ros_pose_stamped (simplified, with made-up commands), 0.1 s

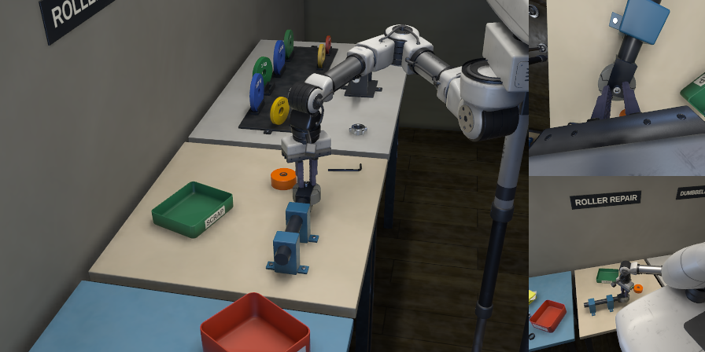R 638 -73 102, 1 0 -100, 95 32 1, 21. Base. Camera 674 1361 984, 4 -86 -52, -100 -2 -5
pose: {position: {x: 0.6375, y: -0.0731, z: 0.1016}, orientation: {x: 0.584, y: 0.812, z: 0.001, w: 0.003}}
gripper: {position: 0.0208}
base: {forward: 0.0000, left: 0.0000, turn_left: 0.000}

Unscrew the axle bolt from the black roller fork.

pose: {position: {x: 0.6376, y: -0.0731, z: 0.1016}, orientation: {x: 0.766, y: 0.643, z: 0.001, w: 0.003}}
